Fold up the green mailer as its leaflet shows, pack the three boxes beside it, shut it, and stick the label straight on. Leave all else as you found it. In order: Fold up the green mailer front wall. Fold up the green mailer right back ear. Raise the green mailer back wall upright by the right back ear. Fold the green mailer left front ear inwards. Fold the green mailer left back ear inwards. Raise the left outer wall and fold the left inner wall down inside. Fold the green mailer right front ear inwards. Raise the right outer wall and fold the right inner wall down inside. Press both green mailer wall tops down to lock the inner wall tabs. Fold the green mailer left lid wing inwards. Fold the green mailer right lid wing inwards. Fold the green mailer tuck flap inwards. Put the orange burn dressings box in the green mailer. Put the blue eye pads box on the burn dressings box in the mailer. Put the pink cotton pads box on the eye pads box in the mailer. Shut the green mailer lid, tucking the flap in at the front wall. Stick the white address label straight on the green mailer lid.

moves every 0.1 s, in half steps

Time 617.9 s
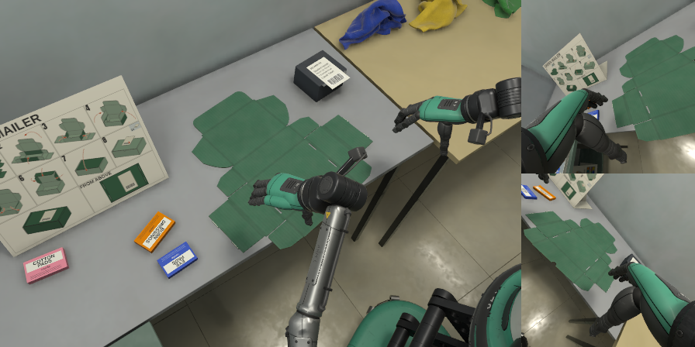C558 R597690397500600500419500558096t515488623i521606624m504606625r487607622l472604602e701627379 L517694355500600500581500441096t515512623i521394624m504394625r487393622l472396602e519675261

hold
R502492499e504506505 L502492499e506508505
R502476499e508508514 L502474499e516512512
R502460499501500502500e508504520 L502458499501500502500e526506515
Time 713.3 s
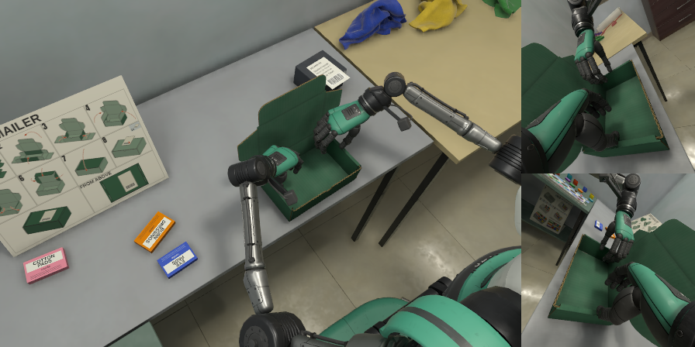C558 R553722413484599494407483467043t515519624i521577625m504577625r488578621l472580609e650692384 L522726391511599512436517425042t515480624i521423625m504422625r488422621l473420609e508696288

R498542501t499489501 L486536496t497525499
R498542501 L486540496t497526499
Rt500488500 L482538497t497528498
R498544501t500487500 L482540495t496527498
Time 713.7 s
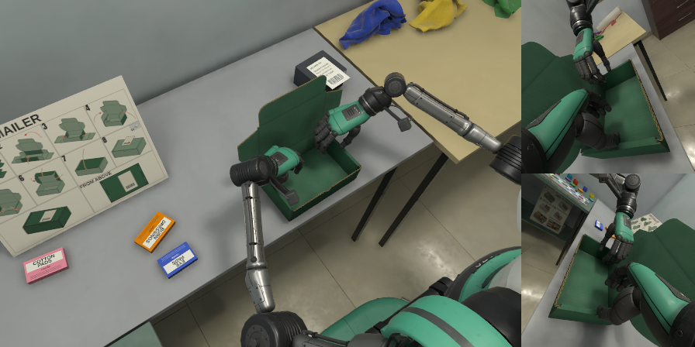C558 R553722413484599494407483467043t515520624i521577625m504577625r488578621l472580609e650692384 L523727392510599512436516425044t516481625i521423625m504422625r488422621l473420609e509696289

Rt500486500 Lt496527498
Rt500485501 L479542492t496527497
Rt500484502 L479540492501500496500t496526497
Lt496524497
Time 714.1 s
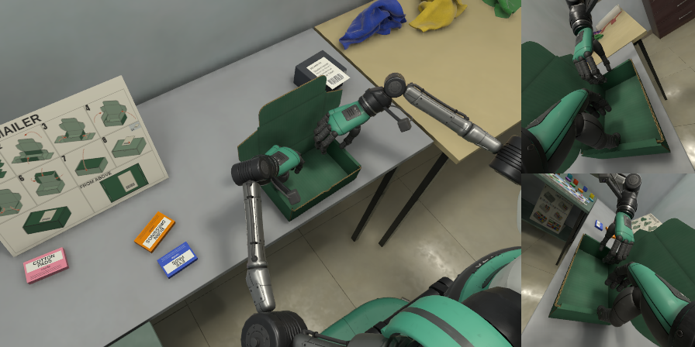C558 R553722413484599494407483467043t515519623i521577625m504577625r488578621l472580609e650692384 L523727392510599512436515425045t516483625i521423625m504422625r488422621l473420609e509696289

Rt500483502 Lt496522497
Lt497520497
R498540501t501482501 L479538492t497519497
R499520502t501482501 L481514491t497518498
R498498501 L483488493t497518498
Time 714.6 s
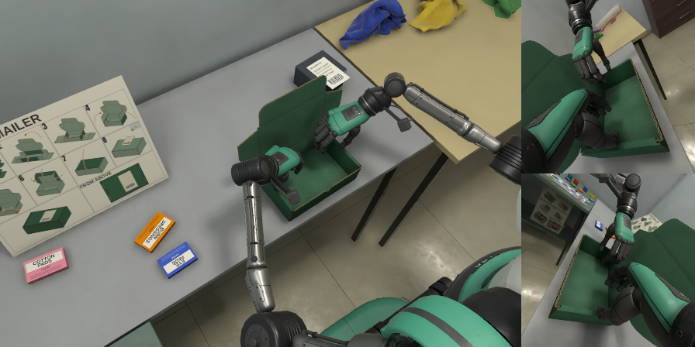C558 R553722413485599494407484466045t515518625i521577625m504577625r488578621l472580609e650692384 L523727391509599511436514424042t516479623i521423625m504422625r488422621l473420609e509696289

R482494481504500499500t501483500 L483468493503496491500t497516499
R461490453513500500500t500502499 L493456490507490488500t499501500
R453498435518500499500t500512499 L489470478505482484500t501492502
R447512430518500497500t500512499 L481486470506474479500t502491502
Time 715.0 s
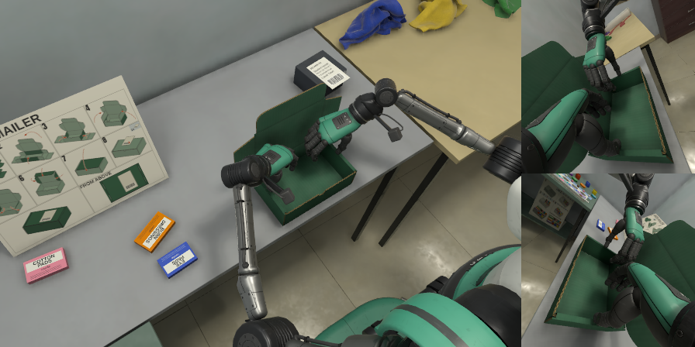C558 R547721407487599499407487466056t515506625i521577625m504577625r488578621l472580609e648693383 L519721390515598513442520421055t513493623i521422625m504422625r488422621l473420609e507696284

R454536445513500496500 L474496468506470477500t501493501
R469558466510502497500 L474498468506470477500
R485570484 L474498470506470477500
R493570492 L477498472504472478500
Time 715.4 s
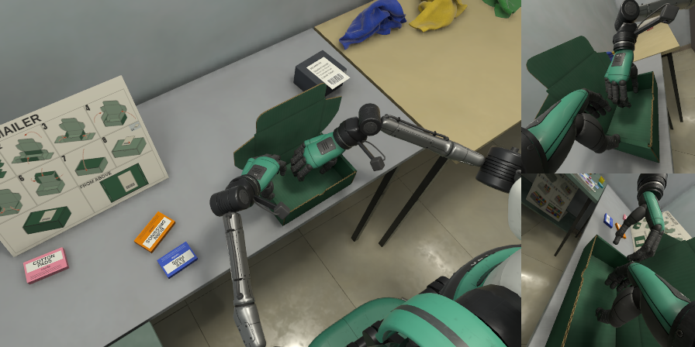C558 R538732398490599509406494466047t516515624i521577625m504577625r488578621l472580609e644697379 L514719383528593523468532411047t515485624i521422625m504422625r488422621l473420609e507699271

R499556496 L478500475502474479500
R500538500 L477500480501474477500
R500520500 L477502486499474475500
L479504492498476473500
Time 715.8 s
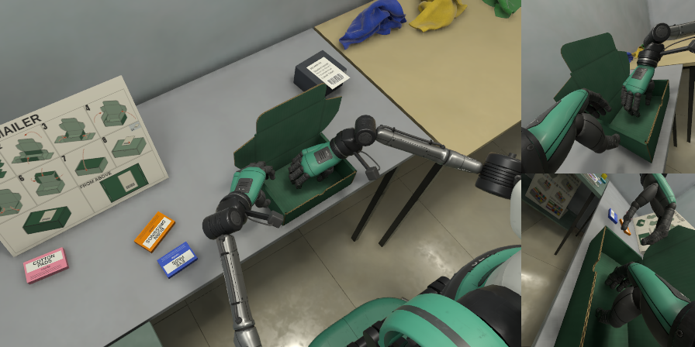C558 R538739397490599509406494466048t515515624i521577625m504577625r488578621l472580609e643699377 L509719378539587531493536407047t515484624i521422625m504422625r488422621l473420609e509700263

R501512502t499502501 L479506498496476472500
Rt500502501 L478508505495478470500
L478508509495480470500
L480510508493480471500
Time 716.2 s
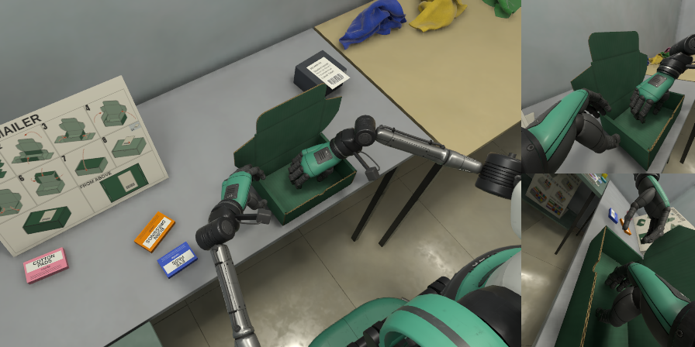C558 R538739397491599509406494466047t515515624i521577625m504577625r488578621l472580609e643699377 L505719378550579535513533407047t515484624i521422625m504422625r488422621l473420609e511702262

L480508508493480471500
Rt499503500 L480508510493480471500
L480508510493480471500
L480508510493480471500
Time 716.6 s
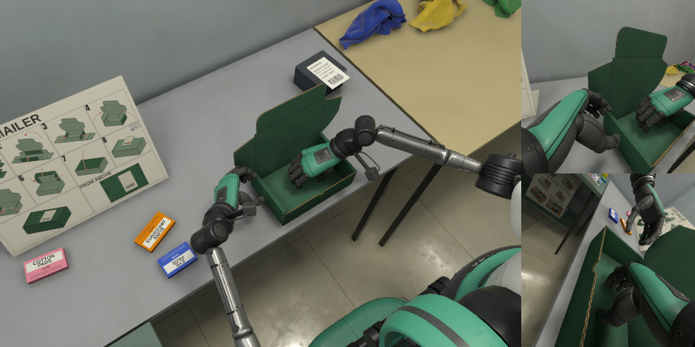C558 R538739397491599509406494466047t515515624i521577625m504577625r488578621l472580609e643699377 L501721381562567540536521409047t515484624i521423625m504422625r488422621l473420609e512703263

L480508508493480471500
L480508508493480471500
L477508515494480473500
Rt499504500 L473508527495484476500
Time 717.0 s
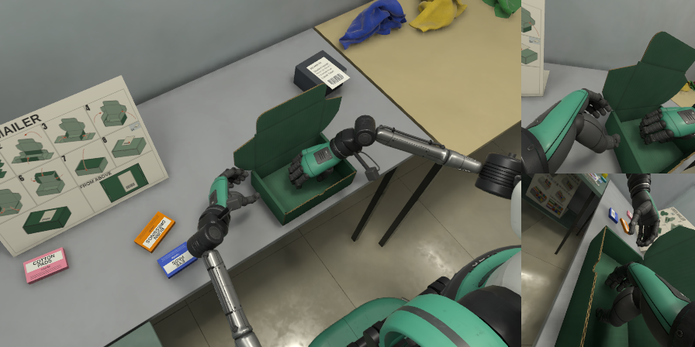C558 R538739397491599509406494466047t515515624i521577625m504577625r488578621l472580609e643699377 L498722382569556546551508414047t515484624i521423625m504422625r488422621l473420609e513704265

L462506545497490482500
L450504563497494490500
L444500578
L447492579
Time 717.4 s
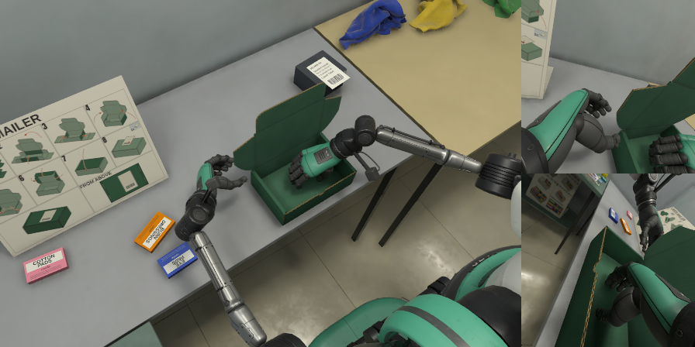C558 R538739397491599509406494466047t515515624i521577625m504577625r488578621l472580609e643699377 L488722396572549549557499418047t515484624i521423625m504422625r488422621l473420609e511701281

L467466564
L493446546
L501458525
L500484508
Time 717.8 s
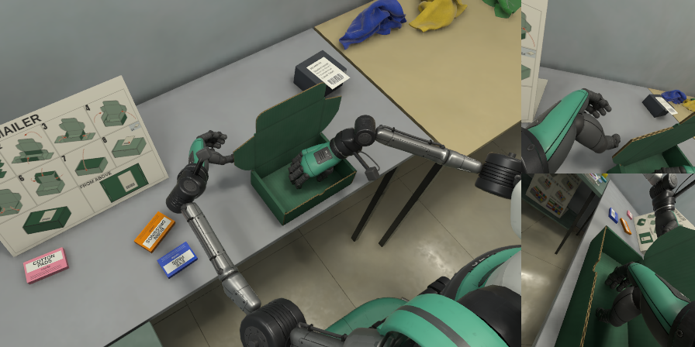C558 R538739397491599509406494466047t515516624i521577625m504577625r488578621l472580609e643699377 L485714406572550549557500418047t515484624i521423625m504422625r488422621l473420609e509695292

Rt499504500
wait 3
L499502502
Rt499505500 L497502503
hold
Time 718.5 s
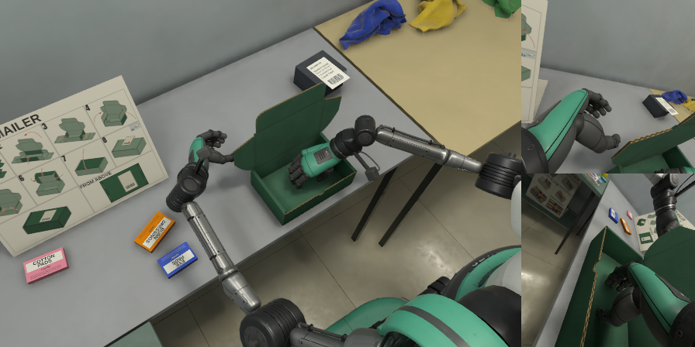C558 R538739397491599509406494466047t515515624i521577625m504577625r488578621l472580609e643699377 L485713406571550549557500418047t515484624i521423625m504422625r488422621l473420609e509695292

hold
L499502502
hold
R501516502
R501520502
R501526502
R501530502
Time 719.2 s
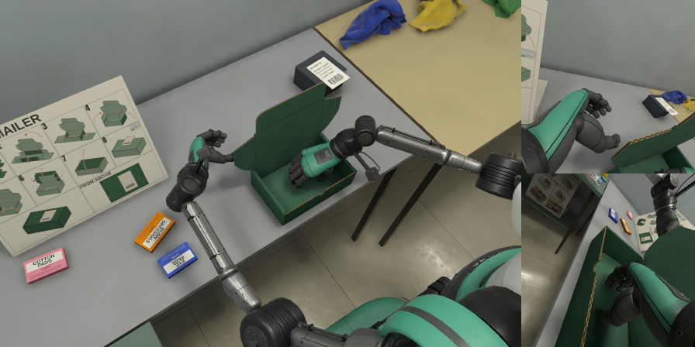C558 R538739397491599509406494466047t515516624i521577625m504577625r488578621l472580609e643699377 L485713406571550549557500418047t515484624i521423625m504422625r488422621l473420609e509695292

hold
hold
L506500486
R501532502t500506500 L515496466500502500500
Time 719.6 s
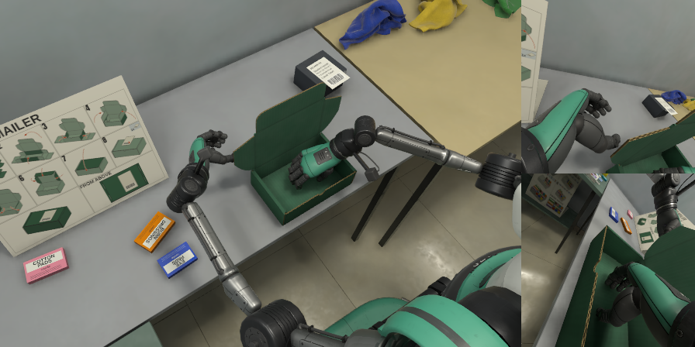C558 R538740397492599510406495467047t515516624i521577625m504577625r488578621l472580609e643698377 L486713405571550549557500418047t515484624i521423625m504422625r488422621l473420609e509696290

R501534502t500506501 L520496456
L523498459499504498500
L527502467
L534506475t501502500
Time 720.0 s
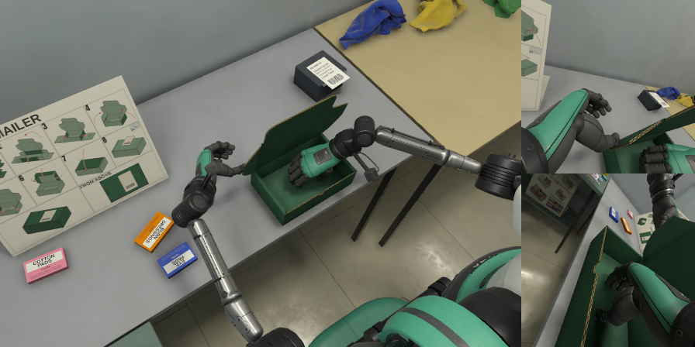C558 R538739397492599510406496467047t515515625i521577625m504577625r488578621l472580609e643698377 L491712395572550548556500417044t514482624i521423625m504422625r488422621l473420609e510700279

L541506485e505510461
L548504500t502505501
Rt500508499 L545500518t503507501
L540498529t503508501
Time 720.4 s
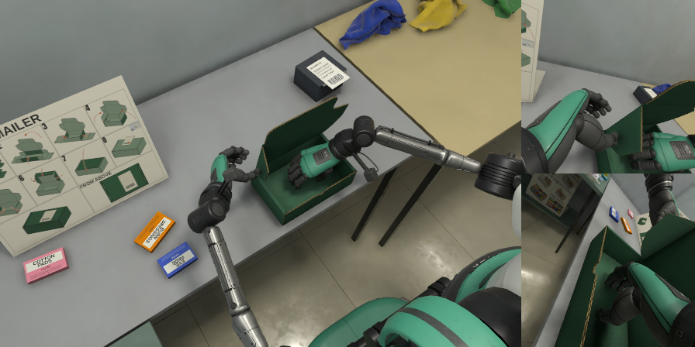C558 R538739397492599510406496467048t515514625i521577625m504577625r488578621l472580609e642698377 L500712393572550548556500417043t513480624i521423625m504422625r488422621l473420609e511702273

L525498526t504508501
hold
Rt501508500
hold
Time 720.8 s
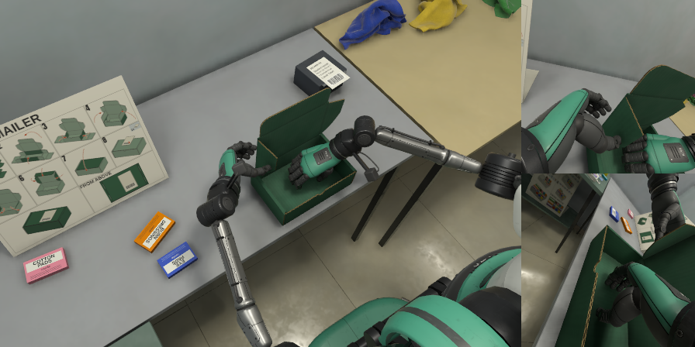C558 R538740397492599510406496467047t515515624i521577625m504577625r488578621l472580609e643698377 L503711396572550548555500417050t515488625i521423625m504422625r488422621l473420609e511702275

Lt501498500i500502500m500503500r500502500l500503500
L501502510t500494500i500504501m500505500r500505500l500505500
L507502515m500505500l500505500
L509504516t500494500i500505500m500505500r500504500l500505500
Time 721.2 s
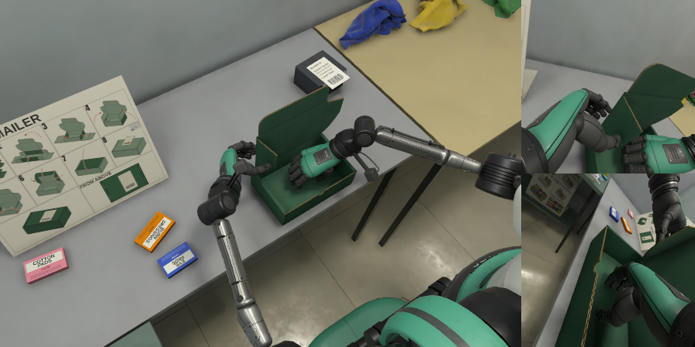C558 R538740397492599510406496467047t515515624i521577625m504577625r488578621l472580609e643698377 L504711397572550548555500417043t515484625i521426626m504427625r488426621l473425609e512702276

L507504517t500494500i500506500m500505500r500504500l500505500
L508504519t500494500i500506500m500505500r500504500l500505500
Rt501509500 L505504517t500500499i500506500m500505500r500504500l500505500
L503504516t500502500i500506500m500505500r500504500l500505500
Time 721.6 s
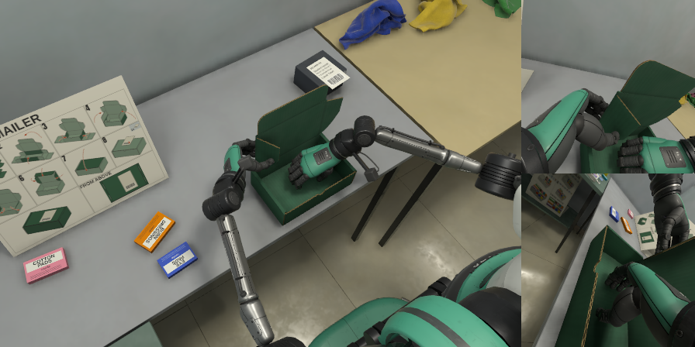C558 R538740397492599510406496467047t515515624i521577625m504577625r488578621l472580609e643698377 L507711399572550548555500417031t515480625i520433626m504433625r488430621l473431609e512702277

L503504516t500502500i501506500m500505500r500504500l500505500
L503504518i501506500m500505500r500504500l500505500
L503504516i500507500m500505500r500504500l500505500
L502504514m500505500r500504500l500505500
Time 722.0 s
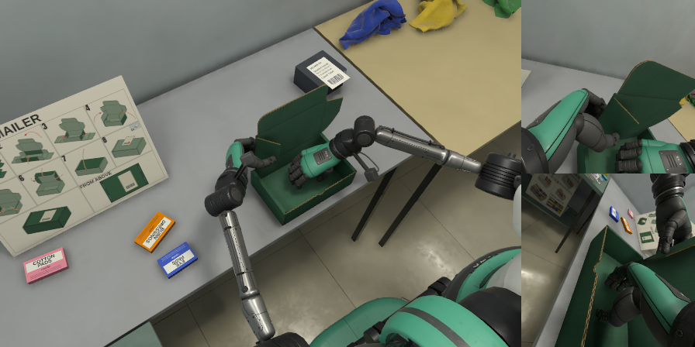C558 R538740397492599510406496467047t515515624i521577625m504577625r488578621l472580609e643698377 L508711401572550548555500417027t514482624i521441626m504440625r488436621l473437609e513702279

L500504513t501493500i500502499m500501500r500507500l500506500
L500506513t502490499i500502498m500500499r500509500
L497506511t502488498i500504498m500502499r500508500l500504500
L497504511i500506498r500506500l500504500
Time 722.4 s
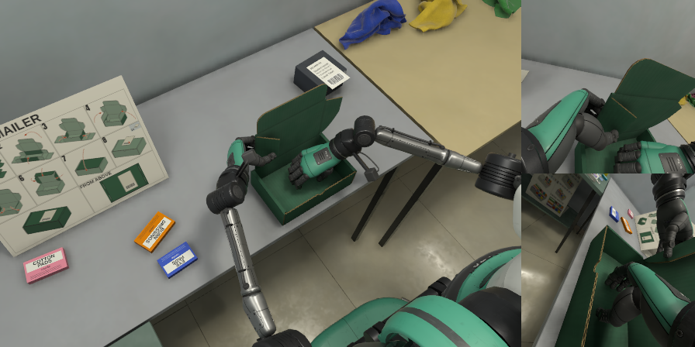C558 R538740397492599510406496467047t515516624i521577625m504577625r488578621l472580609e643698377 L508711403572550548555500417018t515476624i521444624m504442625r488445622l473443609e513702281

L495504510t500492499i500506499r500501499
L496504507t500492499i499505499m500502500r500502499
Lt500490498i499505499m500503499r500501500l500502500
Lt500489497i499506498m500504499r500500501l500503500
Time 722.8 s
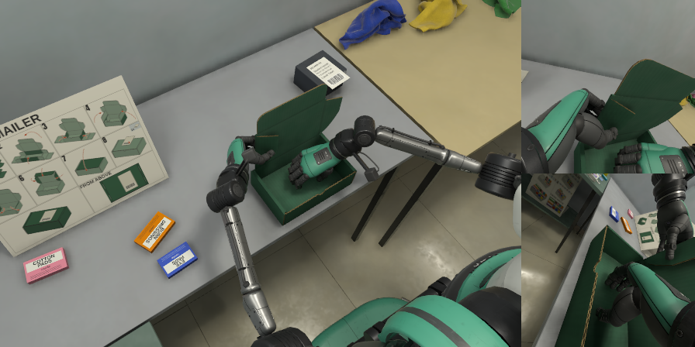C558 R538740397492599510406496467047t515516624i521577625m504577625r488578621l472580609e643698377 L508711404572550548555500417009t515471624i520448624m504445624r488447621l473447609e513702281

Lt500489497i500507498m500504499r500501500
Lt500490498i500507498l500502500
Li500508498m500502500l500502500
Rt501509500 L495506506t500488497i499509497m501503500r500501500
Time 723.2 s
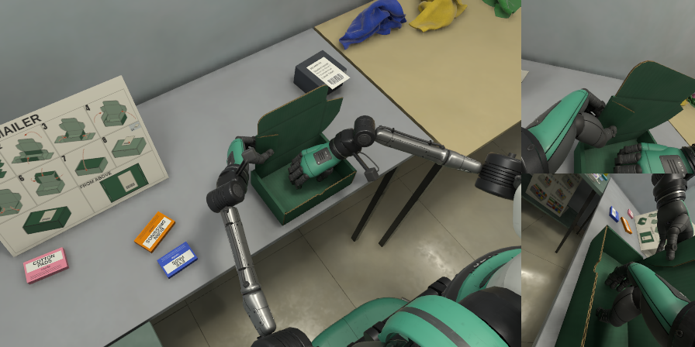C558 R538740397492599510406496467047t515516624i521577625m504577625r488578621l472580609e643698377 L508711404572550548555500417004t515469624i521450625m504448624r488448621l473449610e513702281

Lt500487496m501503499l501502499
L496506507t500487497i499507498m500504499
Lt500488497i500506498m500503499r500501500
Lt500489497
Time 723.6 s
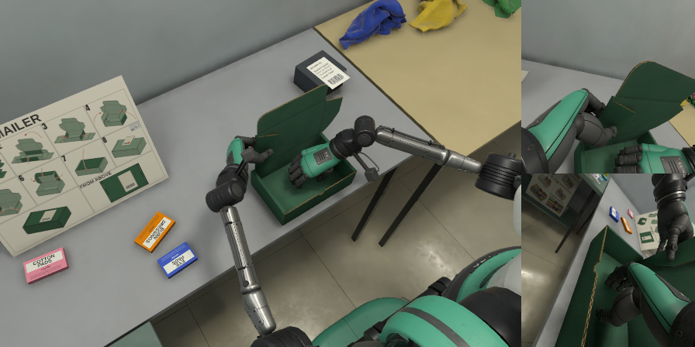C558 R538740397492599510406496467047t515516624i521577625m504577625r488578621l472580609e643698377 L508711404572549548555500417004t515469624i521451625m504450624r488449621l473450609e513702282

L497508505t499491498i500504499m500501500
Rt501510500 Lt499495499i500502499l499500500
L494506506t500499500i500501500m500501500l499500500
L492506507t500501500i500499500m500499500r500499500l500499500
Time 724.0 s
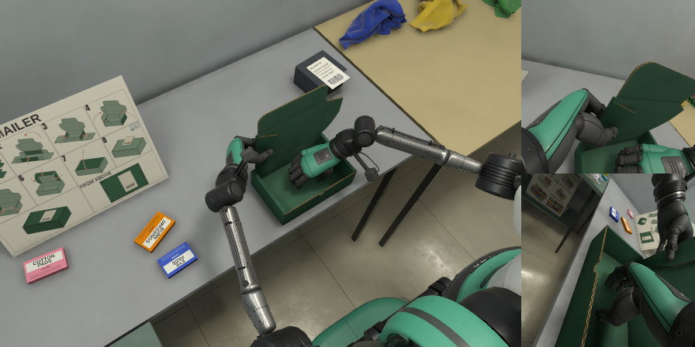C558 R538740397492599510406496467046t515516624i521577625m504577625r488578621l472580609e643698377 L508711404572549548555500417005t515471625i521451625m504450625r488449621l472450609e513702282

L491508505t500501499i500495501m500498499r500497500l501498500
Rt501509500 L490506503t499501499i500496500m500497499r500497500l500497500
L487504500t499501499i500494501m500497500r500496500l500497500
L486504496t499505500i500484500m500488501r500492500l499489500
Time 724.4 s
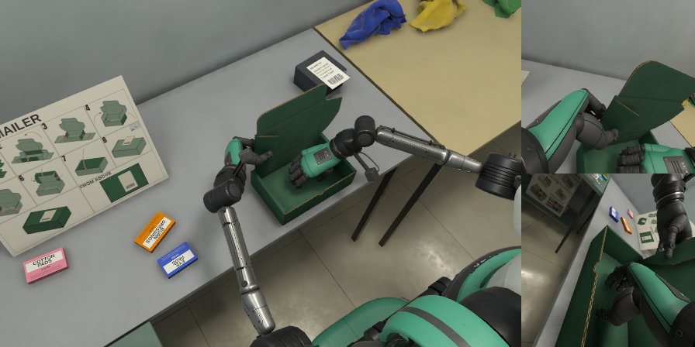C558 R538740397492599510406496467046t515516625i521577625m504577625r488578621l472580609e643698377 L506711403572550548555500417013t515475624i521448626m504446624r488445621l473447609e513702282

L486504494t500510500i500476499m500484501r500487500l500482500
L483504493t500515500i500477498m500481501r500484500l499482501
L481504493t500515499i500485499m500485500l500484500
L481504491t500511499i500494500m500491500r500489500l500489500
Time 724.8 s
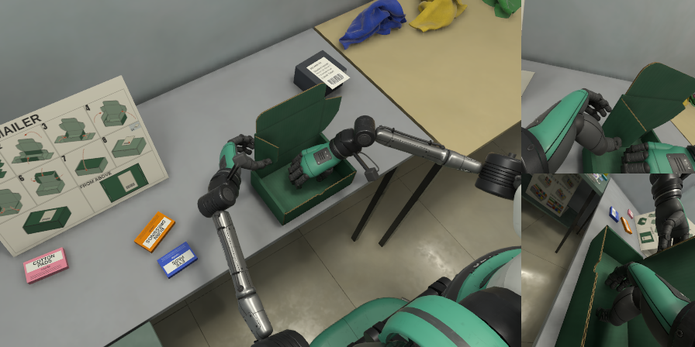C558 R538740397492599510406496467046t515516625i521577625m504577625r488578621l472580609e643698377 L503711401572550548555500417053t515492624i521423625m504424625r488428621l472424610e512702280

L478504490
L473504487t500499500
L466504485t500495501
L456504480t500493501
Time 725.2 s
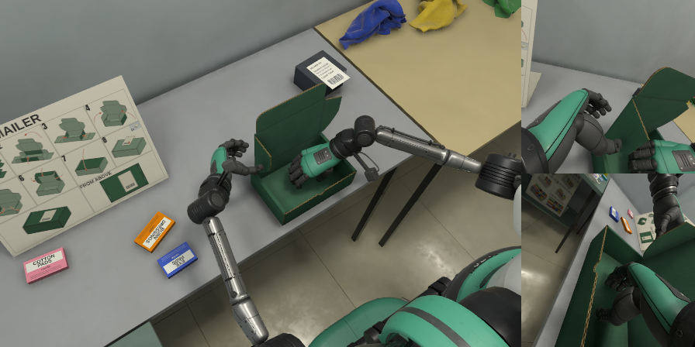C558 R538740397492599510406496467046t515516625i521577625m504577625r488578621l472580609e643698377 L497711397572550548555500417055t515492624i521422625m504422625r488422621l473420610e511701278

L451504475t500494500
L458504479t500495500
L476504491t500495500
L490504501
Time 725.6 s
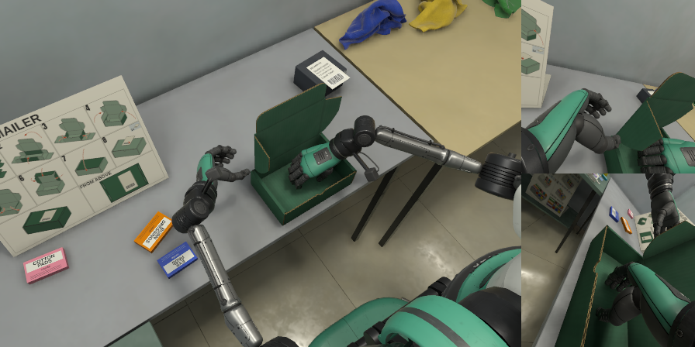C558 R538740397492599510406496467046t515516625i521577625m504577625r488578621l472580609e643698377 L491711392572550548555500417048t515485624i521422625m504422625r488422621l473420610e509700276

Lt500498500
Rt501509499
R501522502 L504506493500502506500
R501496502 L521508464500506521500
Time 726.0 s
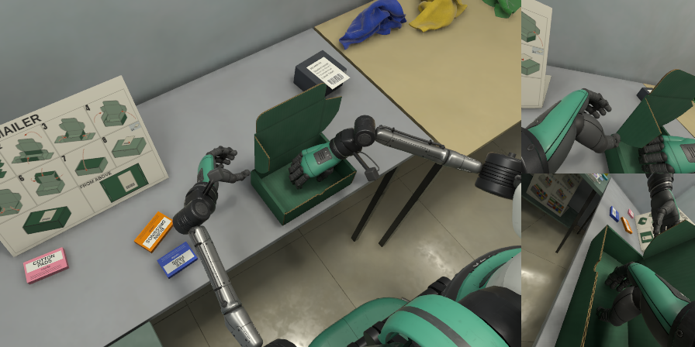C558 R539740397493599510406496466044t515518624i521577625m504577625r488578621l472580609e643698377 L492712391571553547554502416047t515484624i521422625m504422625r488422621l473420610e509700275

R500466500 L534508441501510531500
R500438500t500501500 L542506431502512535500
R503430497t500494500 L545504430502514535500
R504432499t499492500 L547506435502514533500
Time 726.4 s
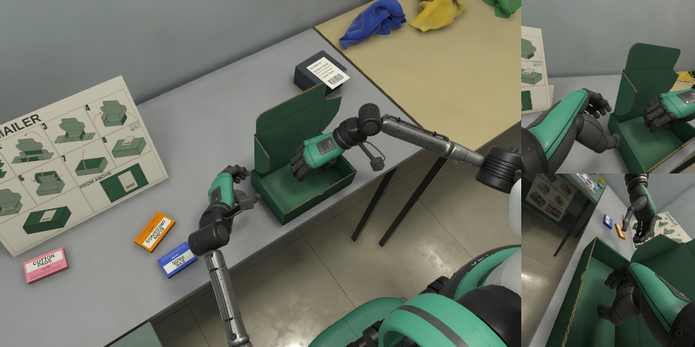C558 R538729397490599509406494466040t516522624i521577625m504577625r488578621l472580609e644696380 L498713377560567544546516413047t515484624i521422625m504422625r488422621l473420610e510700258

R508442506497502503500 L544506445501514531500
R518458511491508505500 L541508456501516531500
R529474518486516508500 L543508468501520529500
R541488525481520512500 L544508480500522527500
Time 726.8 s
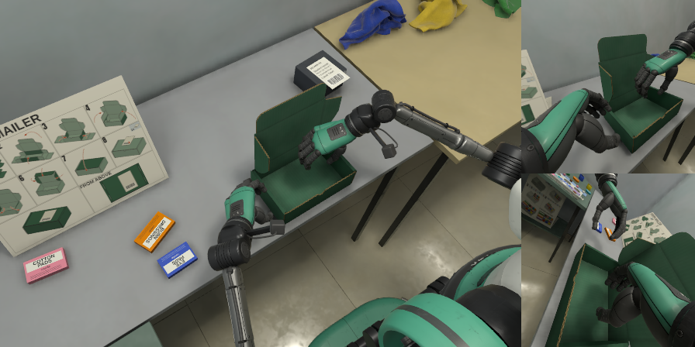C558 R543719400485599502404486475046t515516624i521577625m504577625r488578621l472580609e648695381 L508715366546581537528527408047t515484624i521422625m504422625r488422621l473420610e511697246

R547494530477522513500 L544506493502522527500
R547496530477524513500 L544506506501524525500
R546498528477526513500 L543506516501528523500
R547500530477524513500 L542506521499528523500
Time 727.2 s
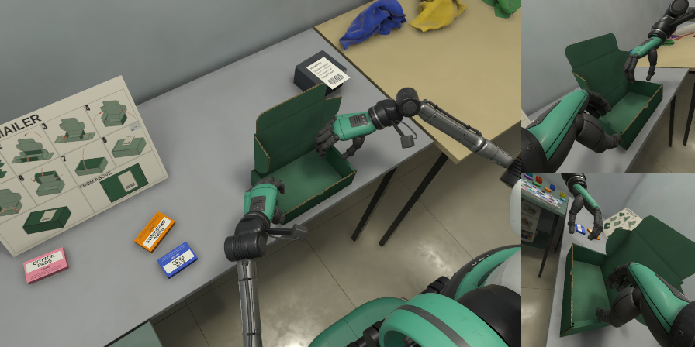C558 R553718406474596489404473496046t515516624i521577625m504577625r488578621l472580609e660699378 L517717368536588531504531405047t515484624i521422625m504422625r488422621l473420610e509697247

R547500530477524513500 L542504521499528525500
R542500527476524511500 L544504522501528525500
R537500526476524510500 L543506525501526523500
R531500526474522510500 L539506526499526523500
